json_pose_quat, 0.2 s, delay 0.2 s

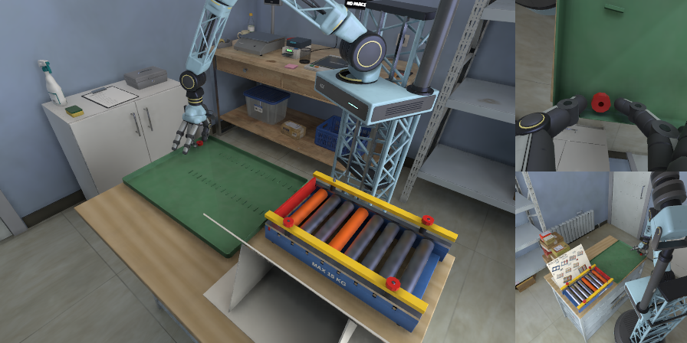R 673 -236 30, 4 3 -100, 80 60 5, 40, tips 0 -33 176, 30 125 157, 0 30 178, -30 125 157. Base. Camera 860 931 715, -30 -74 -60, -93 38 0
{"arm": {"position": [0.673, -0.236, 0.030], "rotation": [0.011, 0.445, 0.895, 0.021], "gripper": 0.040, "thumb": [0.000, -0.033, 0.176], "index": [0.030, 0.125, 0.157], "middle": [0.000, 0.030, 0.178], "ring": [-0.030, 0.125, 0.157]}, "base": [0.000, 0.000, 0.000]}

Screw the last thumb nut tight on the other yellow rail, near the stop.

{"arm": {"rotation": [0.012, 0.445, 0.895, 0.021], "gripper": 0.030, "thumb": [0.000, -0.027, 0.176], "index": [0.030, 0.124, 0.156], "middle": [0.000, 0.025, 0.178], "ring": [-0.030, 0.125, 0.156]}}
